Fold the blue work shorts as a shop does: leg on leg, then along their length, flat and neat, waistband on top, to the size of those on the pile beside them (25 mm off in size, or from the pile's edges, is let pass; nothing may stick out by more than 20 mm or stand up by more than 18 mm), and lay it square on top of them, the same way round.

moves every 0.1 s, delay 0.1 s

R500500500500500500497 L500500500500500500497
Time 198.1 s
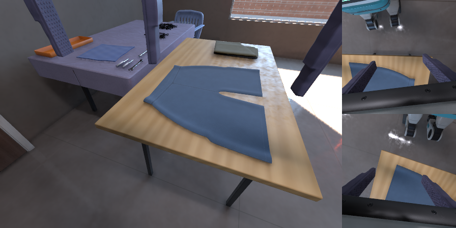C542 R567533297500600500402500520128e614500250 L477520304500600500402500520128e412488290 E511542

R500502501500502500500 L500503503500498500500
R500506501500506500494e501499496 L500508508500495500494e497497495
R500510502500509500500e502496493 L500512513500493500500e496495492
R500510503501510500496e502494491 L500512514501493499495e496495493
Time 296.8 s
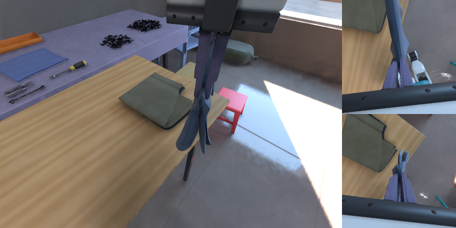C549 R529550354500600500596500472008e564493288 L515549307500600500596500473007e448472275 E503549

hold
hold
hold
hold
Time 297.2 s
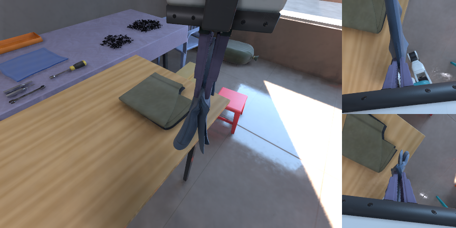C549 R529550354500600500596500472008e564493288 L515549307500600500596500473007e448472275 E503549

hold
hold
hold
hold
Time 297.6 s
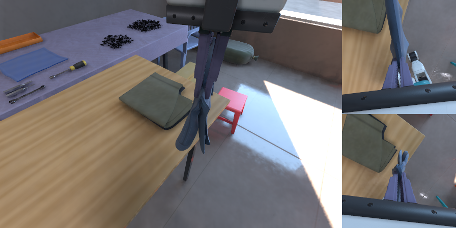C549 R529550354500600500596500472008e564493288 L515549307500600500596500473007e448472275 E503549

hold
hold
hold
Re505507504
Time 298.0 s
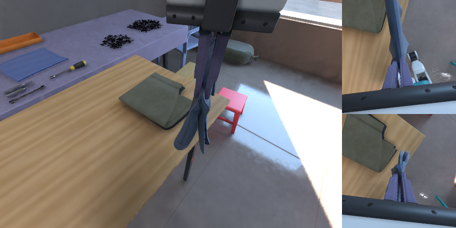C549 R529550354500600500596500472008e564493288 L515549307500600500596500473007e448472275 E503549

Re508513507
Re507514507
Re505514507
Re505514507
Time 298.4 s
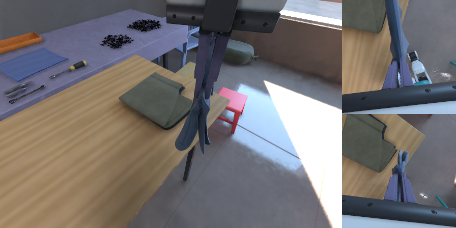C549 R529549353500600500596500472008e567498291 L515549307500600500596500473007e448472275 E503549

Re503514507
Re502515507
Re501515507
R501500500500501500500 L499500501500501501500
